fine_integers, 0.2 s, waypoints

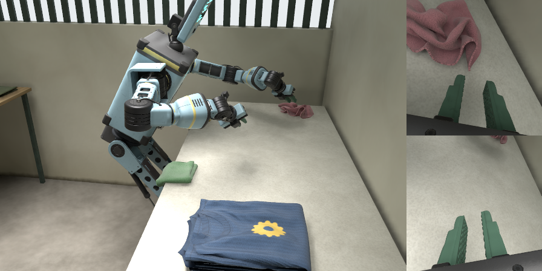R 451 -275 979, 39 74 -55, 81 0 58, 20. L 719 213 926, 59 46 -67, 76 -60 26, 25. Base. Camera 454 -1663 1540, -11 90 -41, 99 12 0
45057,-27512,97913,-15869,-21055,-14111,1978,71876,21276,92641,-24124,-13341,-12195,2547,0,0,0

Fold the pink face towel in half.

45099,-27485,97885,-15863,-21052,-14113,1978,74625,23474,89200,-24514,-12861,-12084,2547,-39,0,0
